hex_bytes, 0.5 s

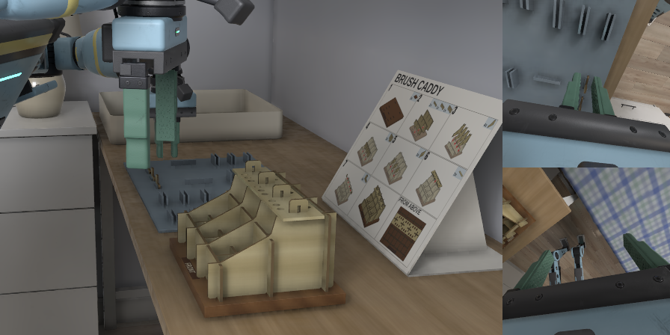R -93 157 733, 0 100 1, -10 1 -99, 110. L -165 346 1517, -1 100 0, -96 -1 -28, 18. Base. Camera 1200, 0 24 97, 100 -2 0

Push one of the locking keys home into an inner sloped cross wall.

8008008008008008000005758729C47F5800805D53800800800
